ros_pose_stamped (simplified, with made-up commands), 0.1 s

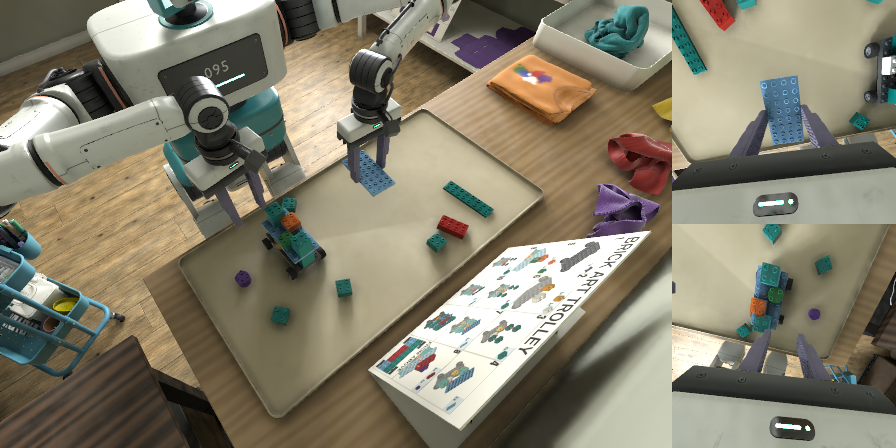R 341 -77 162, 0 1 -100, 17 -99 -1, 48. L 351 214 96, 0 1 -100, -1 -100 -1, 63. Base. Camera 804 -149 761, -47 27 -84, 56 83 -5
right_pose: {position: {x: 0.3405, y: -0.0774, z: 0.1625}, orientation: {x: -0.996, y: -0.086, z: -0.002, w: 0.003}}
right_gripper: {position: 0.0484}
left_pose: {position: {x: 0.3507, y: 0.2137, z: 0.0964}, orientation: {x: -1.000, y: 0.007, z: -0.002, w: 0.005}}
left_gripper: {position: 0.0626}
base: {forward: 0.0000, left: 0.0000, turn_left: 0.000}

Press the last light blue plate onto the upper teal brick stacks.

right_pose: {position: {x: 0.3411, y: -0.1166, z: 0.1557}, orientation: {x: -0.993, y: -0.116, z: 0.001, w: 0.001}}
left_pose: {position: {x: 0.3586, y: 0.1678, z: 0.1165}, orientation: {x: -1.000, y: -0.006, z: -0.002, w: 0.000}}
left_gripper: {position: 0.0527}
